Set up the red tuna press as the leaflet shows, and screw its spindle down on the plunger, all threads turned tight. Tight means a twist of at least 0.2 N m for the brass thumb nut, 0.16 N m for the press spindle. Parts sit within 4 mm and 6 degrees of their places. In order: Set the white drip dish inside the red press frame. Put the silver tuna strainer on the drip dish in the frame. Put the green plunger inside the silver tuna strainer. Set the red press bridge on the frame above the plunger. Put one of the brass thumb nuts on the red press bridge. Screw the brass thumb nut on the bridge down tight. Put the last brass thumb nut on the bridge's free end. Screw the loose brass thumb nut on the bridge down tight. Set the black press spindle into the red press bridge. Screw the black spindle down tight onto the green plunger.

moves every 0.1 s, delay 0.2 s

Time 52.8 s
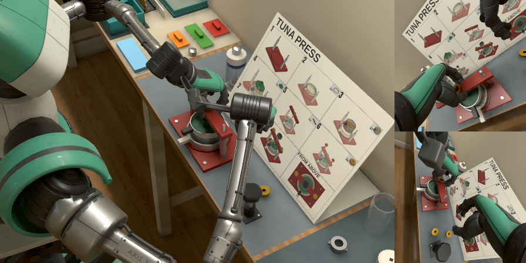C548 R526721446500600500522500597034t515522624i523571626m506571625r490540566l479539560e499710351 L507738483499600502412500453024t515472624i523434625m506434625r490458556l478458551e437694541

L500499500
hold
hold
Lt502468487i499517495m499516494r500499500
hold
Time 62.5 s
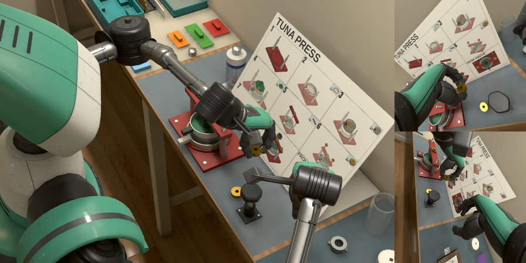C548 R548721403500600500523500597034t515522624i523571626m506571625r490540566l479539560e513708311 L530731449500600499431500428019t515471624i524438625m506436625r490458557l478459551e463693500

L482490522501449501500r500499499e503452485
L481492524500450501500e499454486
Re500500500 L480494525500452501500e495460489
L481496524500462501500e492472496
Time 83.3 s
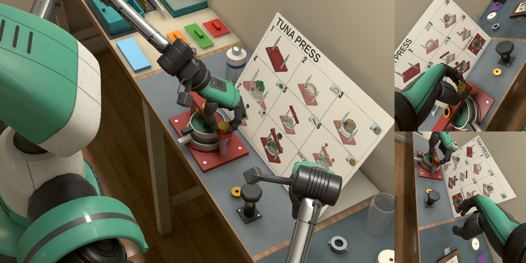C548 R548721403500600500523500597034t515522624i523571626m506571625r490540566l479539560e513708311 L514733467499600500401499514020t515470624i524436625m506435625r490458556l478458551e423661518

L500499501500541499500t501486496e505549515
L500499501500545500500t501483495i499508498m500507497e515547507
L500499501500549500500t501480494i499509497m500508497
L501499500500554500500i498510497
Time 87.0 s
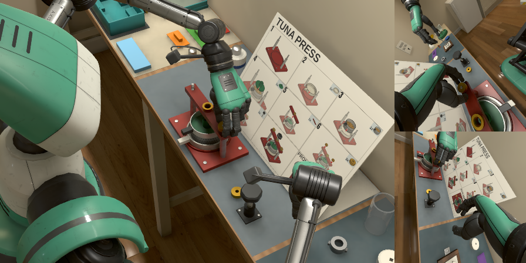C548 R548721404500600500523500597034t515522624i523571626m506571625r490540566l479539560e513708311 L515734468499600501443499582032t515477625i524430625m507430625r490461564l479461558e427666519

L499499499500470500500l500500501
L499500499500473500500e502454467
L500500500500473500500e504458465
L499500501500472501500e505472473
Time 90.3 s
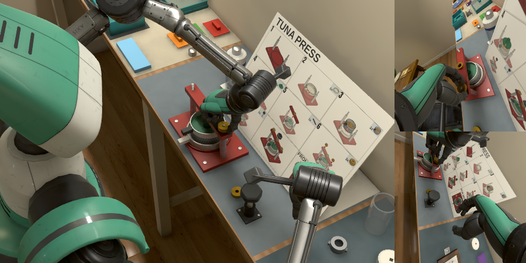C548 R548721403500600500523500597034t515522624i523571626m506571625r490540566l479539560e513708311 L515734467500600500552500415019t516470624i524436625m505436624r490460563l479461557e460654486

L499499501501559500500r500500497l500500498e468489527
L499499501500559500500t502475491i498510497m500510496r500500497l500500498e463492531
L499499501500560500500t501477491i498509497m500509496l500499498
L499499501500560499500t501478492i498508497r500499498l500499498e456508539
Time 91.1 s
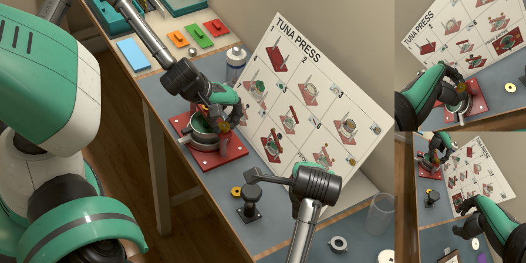C548 R548721403500600500523500597034t515522624i523571626m506571625r490540566l479539560e513708311 L515734467499600500407499464020t516470624i524435625m506435625r490459557l479459552e430655513

L501498500499540499500t501477491i499511496m500511495r500499499
L501498500499539499500t501476491i499512496r500498499e492532516
L501498500499539499500m500512495e498546518
L501498500500541500500t501475491i498511497e506550515
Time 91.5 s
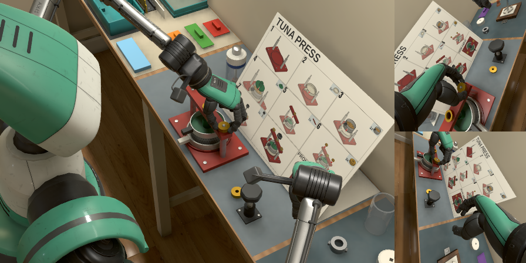C548 R548721404500600500523500597034t515522624i523571626m506571625r490540566l479539560e513708311 L514734467499600500404499528019t516470624i524436624m506435625r490458556l478458551e422665520

L501498500500545500500e516549507
L501498500500549500500e525544500
L501498500500554499500
L501499500500558500500t501477492i498510497m499510496
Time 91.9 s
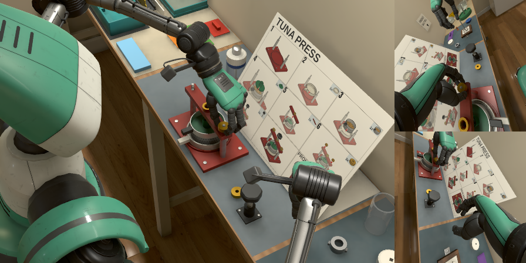C548 R548720404500600500523500597034t515522624i523571626m506571625r490540566l479539560e513708311 L514734467499600500439499579019t516470624i524436625m507435625r490457556l478458551e428685523

L501498499500560500500e548506477
L501498499501560500500t501479493
L501499499501560500500e547493467
L500499499501560501500t500480493i499510497
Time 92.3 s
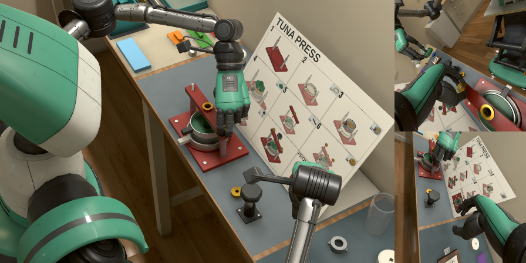C548 R548720404500600500523500597034t515522624i523571626m506571625r490540566l479539560e513708311 L515734468501600499519500598019t516470624i523435625m506435625r490457556l478458551e447690515

L500499499502560500500e538484464
L500499499502560500500e530469464
L500498499502560500500t500479493e521462466
L500498499502560500500e514465470
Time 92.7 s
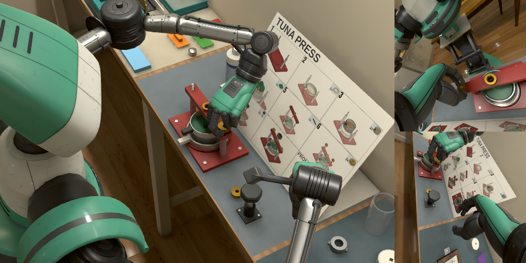C548 R548721404500600500523500597034t515522624i523571626m506571625r490540566l479539560e513708311 L515734467501600498587500548019t516470624i523436625m506436625r490457556l478458551e462683501

L499499500502543501500e506476481
L499499500502519501500
hold
hold
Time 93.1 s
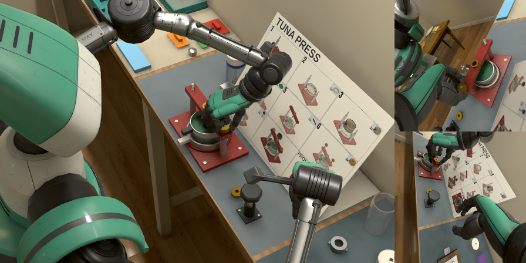C548 R548721403500600500523500597034t515522624i523571626m506571625r490540566l479539560e513708311 L515734467500600498598500481019t516470624i524436625m506436625r490457556l478458551e465673492

hold
hold
Lt499486496i499506498m500506498
L499499500501498499500t500497499i500502499m500501499
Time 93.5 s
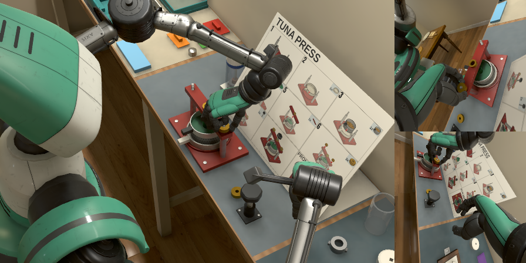C548 R548721403500600500523500597034t515522624i523571626m506571625r490540566l479539560e513708311 L515734467499600499598500479019t516470624i524436625m506436625r490457556l478458551e465673492

L499499500501497499500t500501500i500499500m500499500
L500499500500492500500t500501500i500498500m500499500
L500499500499474500500t500501500i500498500m500498500e497503506
L500499500499454500500t500502500i500498500m500498500
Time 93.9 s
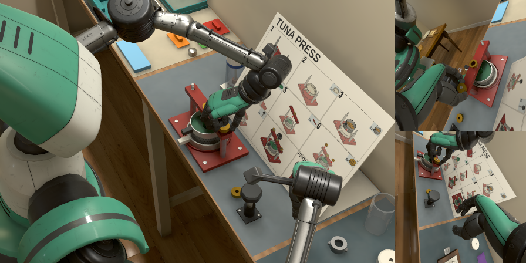C548 R548721403500600500523500597034t515522624i523571626m506571625r490540566l479539560e513708311 L515734467500600500599500483023t516473624i524435625m506434625r490457556l478458551e465673493

L500499501500445500500t500503500i500497500m500497500e486505521
L499500501500444500500e480502526
L499499501499443500500t500502500r500502503l500501501e471498531
L499499500499443500500m500499500r500501503l501502505
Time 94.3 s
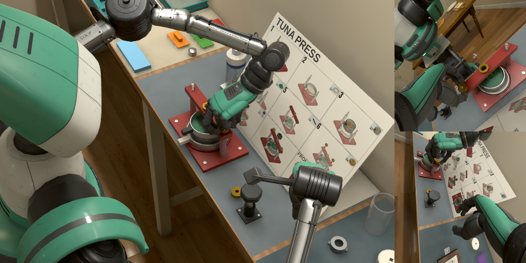C548 R548721403500600500523500597034t515522624i523571626m506571625r490540566l479539560e513708311 L515734467500600501589500546028t516475624i524431625m506432625r490457556l478458551e460675500

L499499500499443500500r500502506l500501504
L500499501499443499500r500500504l500501502
L499499501499443499500m500499500r500500502l500500502
L499499500499443499500r500500502e454487519
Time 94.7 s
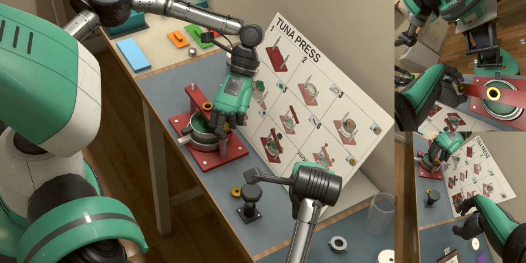C548 R548721403500600500523500597034t515522624i523571626m506571625r490540566l479539560e513708311 L515734467499600501525500597031t515476624i524430625m506430625r490459561l478460555e444674514

L499499499499444499500r500500502
L499499499500447499500r500500502l501500502e465471502
L500499499500453499500r500500502
L500499499500458499500l500500502e487456482
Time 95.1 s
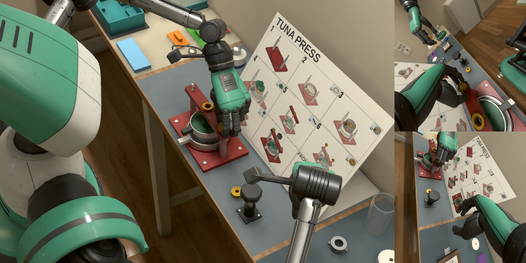C548 R548721404500600500523500597034t515522624i523571626m506571625r490540566l479539560e513708311 L515734467499600500445499584031t515476624i524430625m506430625r490459564l478460557e427666519

L500499499500462499500r500501501e496446468
L499499500500466500500r500501501e502447461
L499500500500470500500l501501501e504464468
L499500500499472500500e505480479
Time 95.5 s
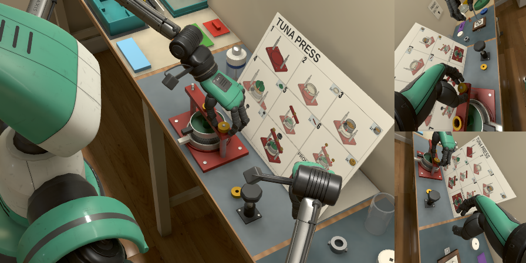C548 R548721404500600500523500597034t515522624i523571626m506571625r490540566l479539560e513708311 L515734467500600500407500538031t515476624i524430625m506430625r490459565l478460559e424646508

L499500500499471500500e506492490
L500499500500463500500e512503499
L501500500500453500500e522514504
L502500500500447500500e533521503
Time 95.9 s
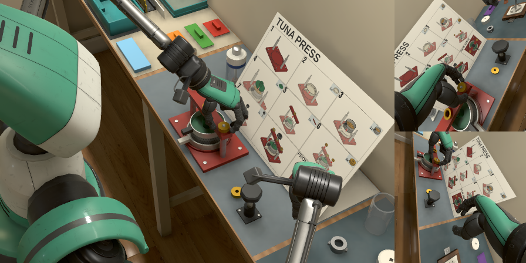C548 R548720404500600500523500597034t515522624i523571626m506571625r490540566l479539560e513708311 L514734467500600500400500495031t515476624i524430625m506430625r490460566l479461560e427642503

L501500500500444500500e541519494
L500499500500443500500
L499500499500443501500
L499500499500443501500e538504467
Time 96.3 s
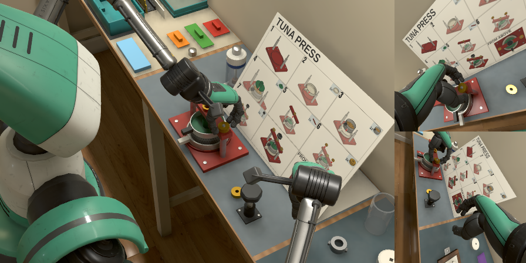C548 R548721404500600500523500597034t515522624i523571626m506571625r490540566l479539560e513708311 L515734468501600499432500426031t515476624i524430625m506430625r490460566l479461560e442648500

L500500499500443501500e535514475
L500500498499459501500e525518489
L499501499499482501500
hold
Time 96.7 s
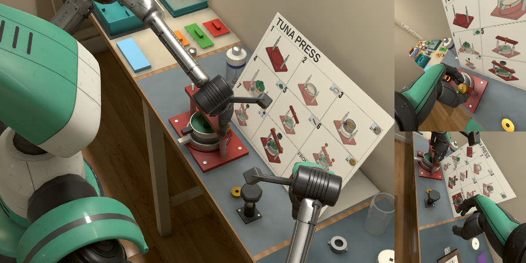C548 R548721403500600500523500597034t515522624i523571626m506571625r490540566l479539560e513708311 L515733467501600500507500400031t515476624i524430625m506430625r490460566l479461560e456653490

hold
hold
hold
Lt500496500i500502500m500503500
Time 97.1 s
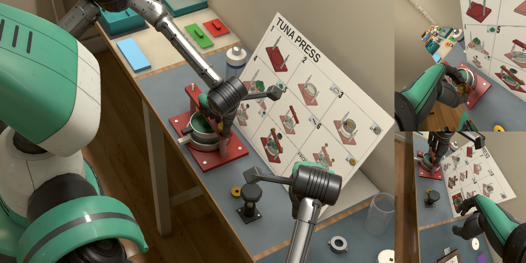C548 R548721403500600500523500597034t515522624i523571626m506571625r490540566l479539560e513708311 L514733467500600500515500401031t515476624i524430625m506430625r490460566l479461560e456653490

L500500500500501500500t500491500i500508500m500509500
Lt499488500i500510500m500511500
L500499500500501500500t500499500i500508501
L500500501500502500500t501487496i499502499m500503498r500500499l500499499
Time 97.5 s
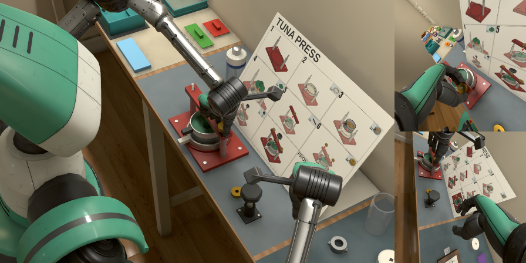C548 R548721403500600500523500597034t515522624i523571626m506571625r490540566l479539560e513708311 L515734467500600500514500401023t515473625i524435625m506435625r490460566l479461560e456653490

L499501500500508500500t503473490i498508496m500508495r500500497l500500497
L499500500500526500500t504464484i497512494m500512493l501500497
L499499501500545500500t504466485i498514494r500500497l501500497
L499499502500554500500t503466485i498517494m499516493r500500497l501499497e466495529
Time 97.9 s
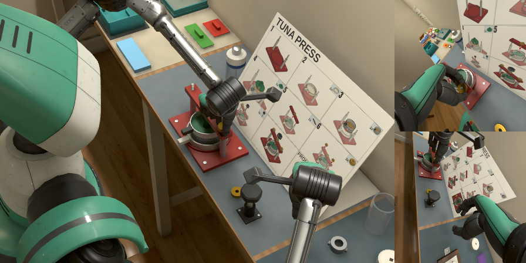C548 R548721403500600500523500597034t515522624i523571626m506571625r490540566l479539560e513708311 L515734467500600500504500400020t516471624i524436625m506436625r490460564l479461558e454652493

L500499502500556499500t502467486r500500497
L500499502500557499500r500500497l500500498e457507536
L500499501500557499500t501466485r500500497l500500498
L500499501501555499500e459517531
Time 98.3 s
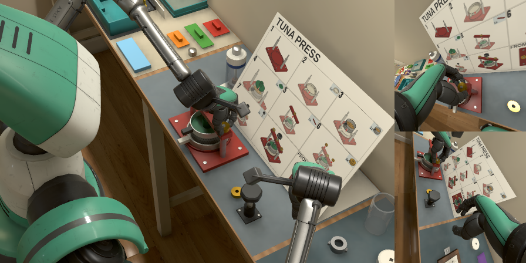C548 R548721403500600500523500597034t515522624i523571626m506571625r490540566l479539560e513708311 L515734467500600499433499426018t517470624i525437625m505437624r490460560l479460554e439653506

L500499501500553499500
L501498500500548499500i496516494r500499498l500499499
L501498500500544499500
L501498500500541499500e491527514
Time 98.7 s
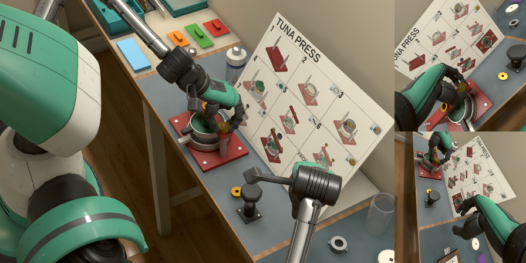C548 R548721403500600500523500597034t515522624i523571626m506571625r490540566l479539560e513708311 L514734467499600500400499496018t517470624i525436625m505437625r491460558l479460553e425661517

L501498500500541499500t500467485i497517494r499499499l500499499e497538515
L502498500499541499500e506546513
L501498500499539499500e510540507
L501498500499534499500t499466485r500498499
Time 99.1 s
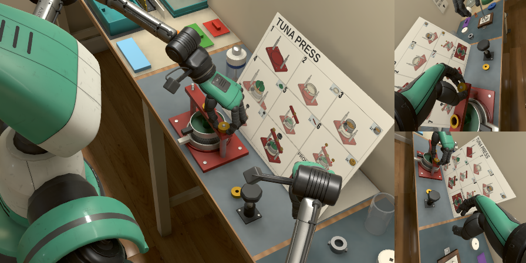C548 R548721404500600500523500597034t515522624i523571626m506571625r490540566l479539560e513708311 L515734467499600501416499554018t517470624i523436625m505437625r490459556l478459551e424676523

L501498499500529500500
L501498499500527500500
L502498499500527500500
L501498499500527500500
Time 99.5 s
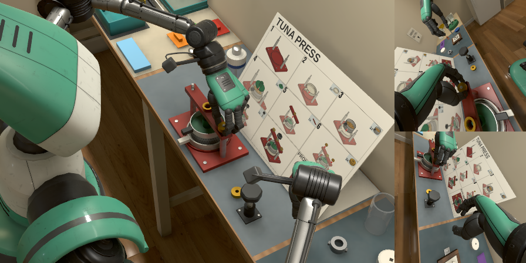C548 R548721404500600500523500597034t515522624i523571626m506571625r490540566l479539560e513708311 L515734467500600500450500587018t517470624i523436625m505437625r490457556l478458551e430684523

L501498499500526500500
L501498499500526500500t498467486e523501490
L501498499501524500500
L500498499501518500500
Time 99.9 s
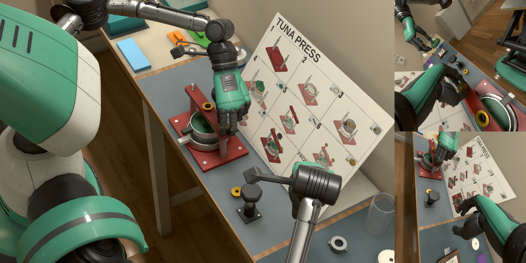C548 R548721404500600500523500597034t515522624i523571626m506571625r490540566l479539560e513708311 L515734468500600499486501599018t518470624i523436625m505438625r490457556l478458551e438686519

L499500500499492500500
Lt494467486i498519493m501513494
L499499500
hold
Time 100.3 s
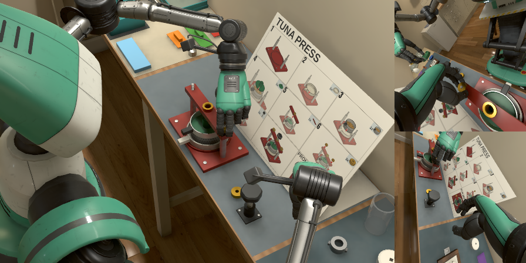C548 R548721403500600500523500597034t515522624i523571626m506571625r490540566l479539560e513708311 L515734468500600499493501600018t517469624i523435625m505438625r490457556l478458551e438687520

hold
L500500499501499500500t498483494i499509497m500508496
Lt500499500i499500500m499500500
Lt500501500i500499500m500499500
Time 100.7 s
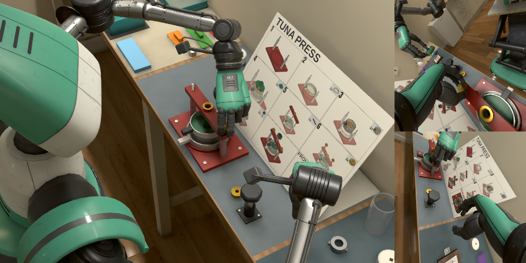C548 R548721404500600500523500597034t515522624i523571626m506571625r490540566l479539560e513708311 L515734468500600499492501600018t516470624i524436625m506437625r490457556l478458551e438686520

L500499500500500500500t500501500i500498500m500498500
L500500500500498500500t500501500i500498500m500498500
L500500500500493500500t500501500i500497500m500497500
L500499499500480500500t499506499i500495500m500495500r500502504l500501503e485494506
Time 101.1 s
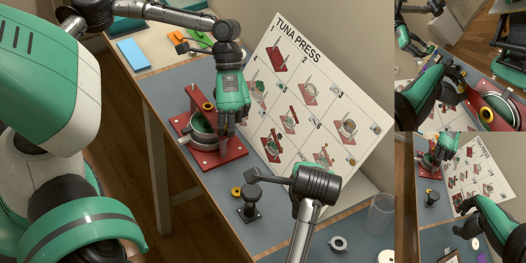C548 R548721403500600500523500597034t515522624i523571626m506571625r490540566l479539560e513708311 L515734467500600500491500600023t516473625i524434625m505435625r490457556l478458551e438686520

L500498498501470500500i500497500m501496500
L499498499500478500500t499504500r500502507l501502506
Lt499500500
L500500500500499500500r500500504l500500503
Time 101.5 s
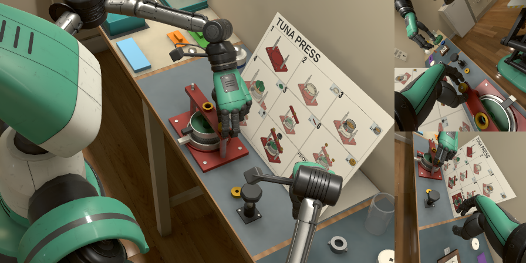C548 R548721403500600500523500597034t515522624i523571626m506571625r490540566l479539560e513708311 L515734467499600501461499592033t516478624i524429625m506430625r490459559l478459554e431684522

Lr500500502l500500502
Lr500500502
Lt500498500i499503500m500503500r500500502l501501502
Lt500493500i499508500m500508500
